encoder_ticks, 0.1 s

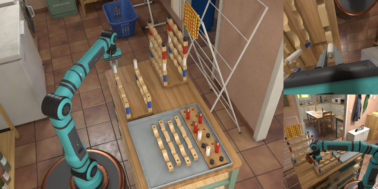R joints -68 -6 96 0 89 -41, 263 498 1051, 0 0 -100, -95 -32 0, 21. Base. Camera 610 -987 2300, -9 70 -71, 100 4 -8
1276,1983,3143,2049,3062,1583,21,0,0,2048

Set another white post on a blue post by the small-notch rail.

1276,1982,3153,2048,3053,1583,0,0,0,2048
